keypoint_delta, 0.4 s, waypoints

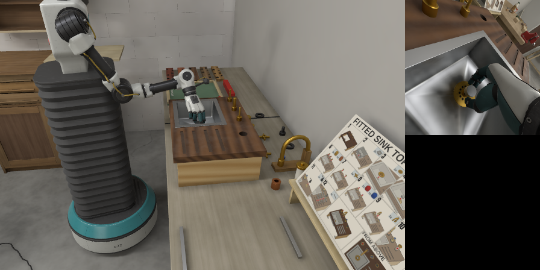R -17 695 1205, -1 100 0, 45 1 -89, 30, tips 13 24 124, 23 70 125, 6 69 126, -10 42 57, -22 41 51. Base. Camera 786, 0 54 84, 100 -1 0

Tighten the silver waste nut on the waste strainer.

R500500500469500463531500534t501500500i501500500r500498506l501498506 B500500500
